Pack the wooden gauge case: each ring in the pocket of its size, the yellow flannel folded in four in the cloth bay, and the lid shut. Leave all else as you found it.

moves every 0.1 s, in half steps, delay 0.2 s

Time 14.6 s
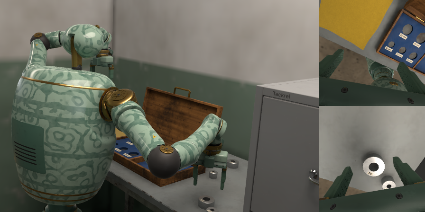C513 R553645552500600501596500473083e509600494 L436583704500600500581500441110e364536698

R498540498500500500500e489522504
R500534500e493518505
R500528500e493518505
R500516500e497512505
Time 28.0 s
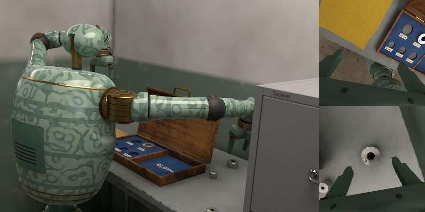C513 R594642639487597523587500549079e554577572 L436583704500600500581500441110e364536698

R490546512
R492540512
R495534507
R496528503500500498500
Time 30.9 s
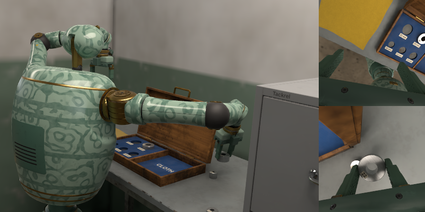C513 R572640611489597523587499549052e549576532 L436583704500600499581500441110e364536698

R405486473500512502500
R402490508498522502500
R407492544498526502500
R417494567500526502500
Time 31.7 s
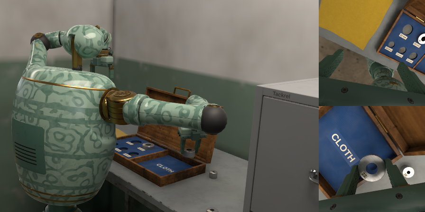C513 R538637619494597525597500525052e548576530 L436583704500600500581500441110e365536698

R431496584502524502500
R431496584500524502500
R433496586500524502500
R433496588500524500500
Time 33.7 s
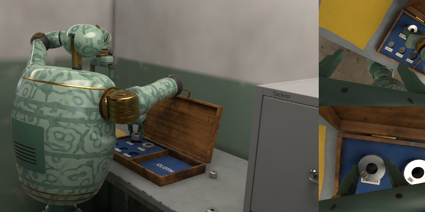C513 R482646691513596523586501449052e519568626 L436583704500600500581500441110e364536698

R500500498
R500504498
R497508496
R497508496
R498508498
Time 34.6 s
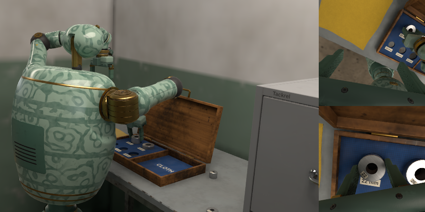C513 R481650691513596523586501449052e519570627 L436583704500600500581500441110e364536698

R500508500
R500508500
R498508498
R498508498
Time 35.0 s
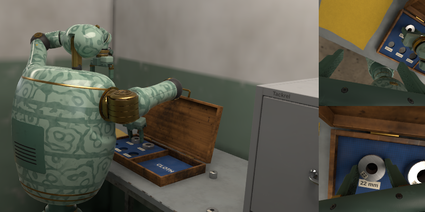C513 R482653691513596523586500449052e519572627 L436583704500600500581500441110e364536698

R498510498
R500498498500500500500
hold
hold
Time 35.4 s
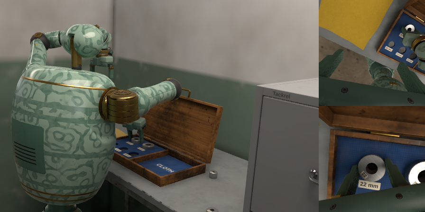C513 R482653691514596523586499449052e518572627 L436583704500600500581500441110e364536698

hold
hold
hold
R498500498500500502512
hold
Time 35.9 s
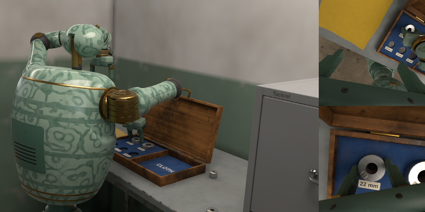C513 R482653691514596523586500449052e519572627 L436583704500600500581500441110e364536698

hold
hold
R500494498
R499474496
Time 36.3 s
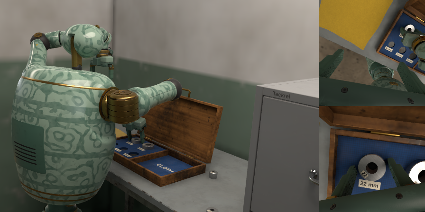C513 R481653691513596523586500449064e519572627 L436583704500600500581500441110e364536698

R500454490
R509444472498500500500
R523448451496498501503
R540468429496496501500
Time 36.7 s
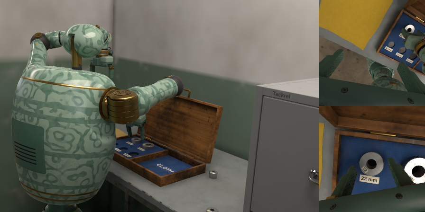C513 R482645688513596523586500449064e521566625 L436583704500600500581500441110e364536698

R553486415496496503500
R560496407494496503500
R563500405494496501500
R563502405494496501500
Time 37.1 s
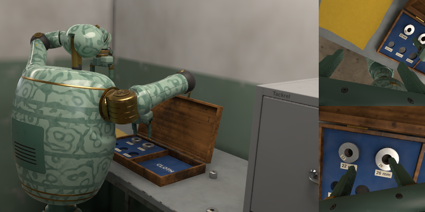C513 R491640674511597521587501451067e531562615 L436583704500600500581500441110e364536698

R561502405494496501503
R561502405494496501500
R561502405494494501500
R561502405494494501500
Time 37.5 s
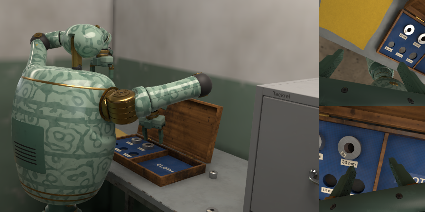C513 R504640654510598519589500454070e544561596 L436583704500600500581500441110e364536698

R564502407494496501500
R568500410494496501500
R573502413494496501500
R578502418494496501503
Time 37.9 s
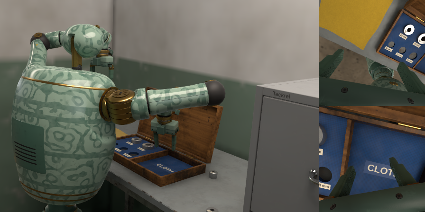C513 R520640632507599515591500458070e553565565 L436583704500600500581500441110e364536698

R583502421492494501500
R586502429
R591504434494496501500
R596502437494496501500
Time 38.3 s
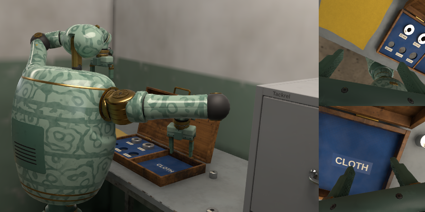C513 R537641616505599512592500461073e551571540 L436583704500600500581500441110e364536698

R599502441494496499500
R599504445494496499500
R600504446494494501500
R602502448494494501500
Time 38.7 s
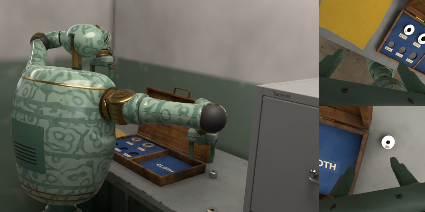C513 R558641603503600509593500464073e546576527 L436583704500600500581500441110e364536698

R602502446494496499500
R600502446494496499500
R600502446494496501500
R602502448494496501500
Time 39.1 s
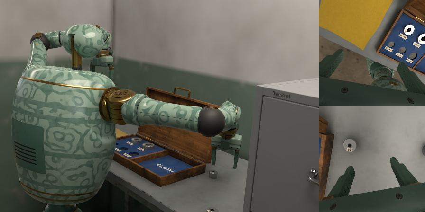C513 R576642594501600505595501468073e545577525 L436583704500600500581500441110e364536698

R600502448494496499500e515486528
R596502449494496499500e515484536
R587500453496496499500e516490540
R568500463496496499500e513494536
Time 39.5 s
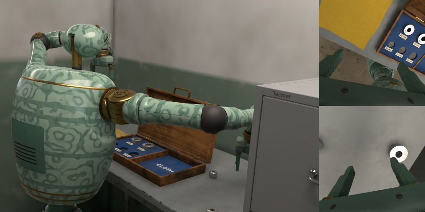C513 R600642582499600501596501471073e548574531 L436583704500600500581500441110e364536698

R547500477
R522498488
hold
hold
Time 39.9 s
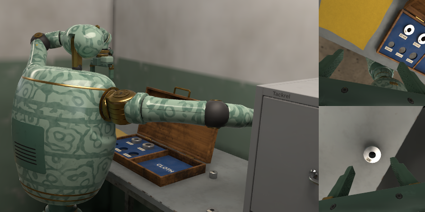C513 R610642576499600500596501473073e550574537 L436583704500600500581500441110e364536698

R500500500
R500504502
R500516502
R501528504
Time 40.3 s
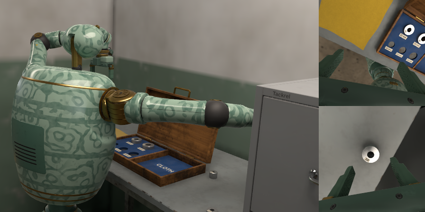C513 R610642576499600500596501473073e550574537 L436583704500600500581500441110e364536698

R501542506500500498500
R501546508
R501540506
R501532504
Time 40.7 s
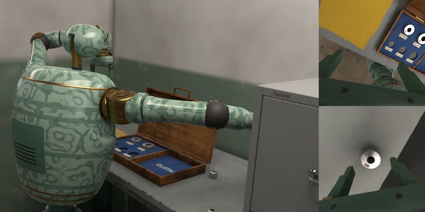C513 R610650577500600499596500473073e551575539 L436583704500600500581500441110e364536698

R500526502
R500522500
hold
hold
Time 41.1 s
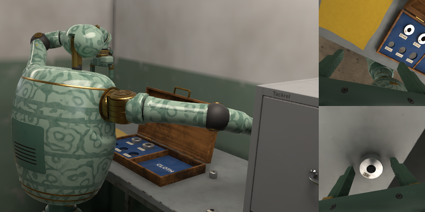C513 R611657578500600500596500473073e552578542 L436583704500600500581500441110e364536698

R498498498500500500460
R498500498500500500460
R500500498500500500480
hold
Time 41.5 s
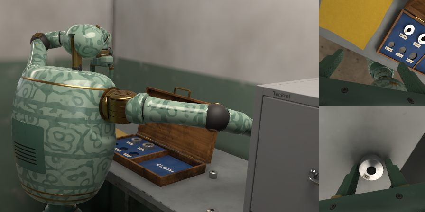C513 R610658578500600500596500473044e552578542 L436583704500600500581500441110e364536698

hold
hold
R500480500
R496458501
R485436509
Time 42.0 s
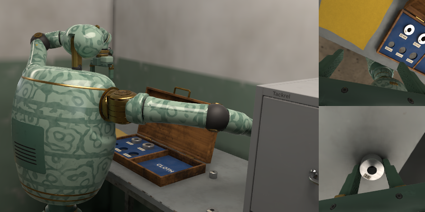C513 R611657578500600499596500473044e552578542 L436583704500600500581500441110e364536698

R468426516
R445440531
R421460544
R408474550502498502500
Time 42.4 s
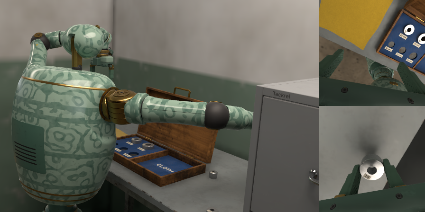C513 R604644581501600499596499473044e550574535 L436583704500600500581500441110e364536698

R404478553e494494477
R402484553
R402486553
R402490553
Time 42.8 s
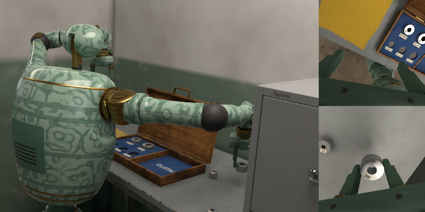C513 R585639592501600500596499474044e547574530 L436583704500600500581500441110e364536698

R400490554
R400492554
R400494554e515480534
R400498554e514476544
